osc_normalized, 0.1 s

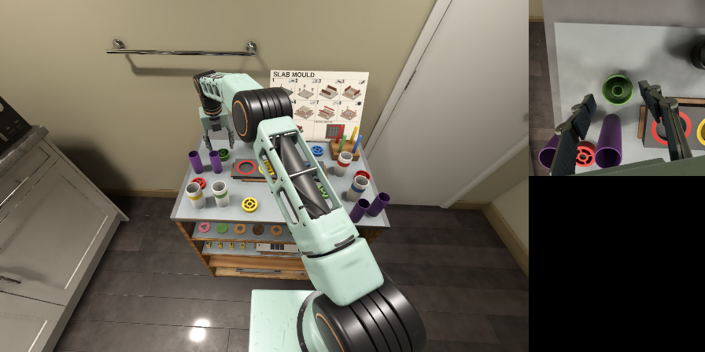R 656 329 82, 10 2 -99, 27 -96 1, 73. Base. Camera -3 136 686, 64 1 -77, 2 -100 0

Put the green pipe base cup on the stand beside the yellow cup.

[-0.001, 0.002, -0.027, 0.000, 0.000, 0.000, -0.06, 0.000, 0.000, 0.000]
